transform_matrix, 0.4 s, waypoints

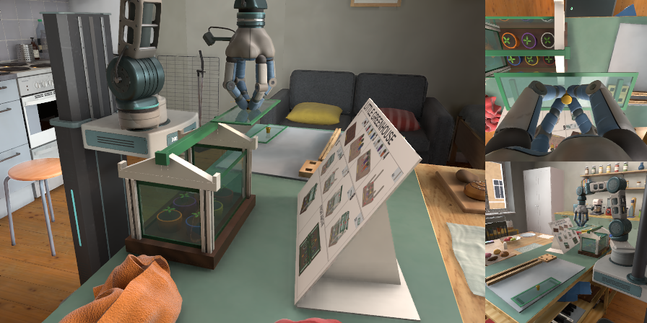R 488 -188 1060, 0 0 -100, 65 76 0, 11, tips 0 -15 156, 16 0 157, 0 15 156, -14 0 156. Base. Camera 795 -989 1234, -35 87 -35, 93 38 1
matrix: -0.758 0.652 0.002 0.488 0.652 0.758 0.003 -0.188 0.001 0.004 -1.000 1.060; gripper: 0.011; thumb: 0.000 -0.015 0.156; index: 0.016 0.000 0.157; middle: 0.000 0.015 0.156; ring: -0.014 0.000 0.156
base: 0.000 0.000 0.000

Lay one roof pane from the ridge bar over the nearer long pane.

matrix: -0.757 0.653 0.001 0.474 0.653 0.757 -0.002 -0.304 -0.002 -0.001 -1.000 1.063; gripper: 0.000; thumb: 0.000 -0.002 0.150; index: -0.005 -0.001 0.145; middle: 0.001 -0.005 0.144; ring: 0.006 -0.001 0.145
